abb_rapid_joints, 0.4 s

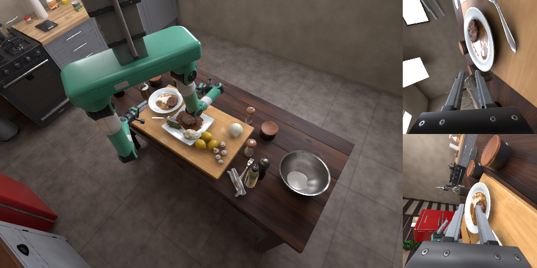R joints 70 0 93 -108 108 -14, 276 -311 1059, 75 58 -32, -12 -35 -93, 27. L joints -8 -20 112 61 -47 12, 307 -3 1058, 59 -74 -33, -6 37 -93, 25. Torso joints 463. Base. Camera -747 86 2119, 50 -23 -83, -49 -87 -6
T_ROB_R: MoveAbsJ [69.5,0.0,93.3,-108.4,107.7,-14.3], vmax, fine, tool0;
T_ROB_R: g_MoveTo 27.0;
T_ROB_L: MoveAbsJ [-8.4,-19.9,112.1,60.9,-47.3,11.7], vmax, fine, tool0;
T_ROB_L: g_MoveTo 24.9;
Set_torso [463.4];
Set_base [0.0,0.0,0.0];

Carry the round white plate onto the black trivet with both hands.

T_ROB_R: MoveAbsJ [68.9,1.0,78.9,-111.7,102.5,-27.2], vmax, fine, tool0;
T_ROB_L: MoveAbsJ [-8.6,-17.7,97.1,72.8,-42.0,-4.9], vmax, fine, tool0;
Set_base [-0.1,-0.3,0.0];
